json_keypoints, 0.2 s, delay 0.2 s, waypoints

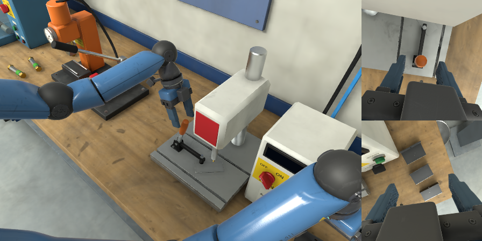R 599 -534 275, 29 -18 -94, -21 -97 12, 94. L 694 -43 193, 1 -34 -94, -100 1 -1, 58. Camera 199 -474 824, 53 48 -70, 67 -74 1
{"right": {"points": [564.6, -512.7, 387.8, 611.6, -478.7, 268.2, 587.1, -589.2, 281.6]}, "left": {"points": [693.3, -2.8, 305.6, 655.6, -43.2, 192.2, 733.4, -43.6, 193.2]}}

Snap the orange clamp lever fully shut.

{"right": {"points": [564.6, -511.5, 388.0, 611.7, -477.6, 268.4, 587.1, -588.2, 281.8]}, "left": {"points": [606.8, 56.2, 326.5, 595.7, 15.0, 204.7, 685.9, 14.3, 233.6]}}
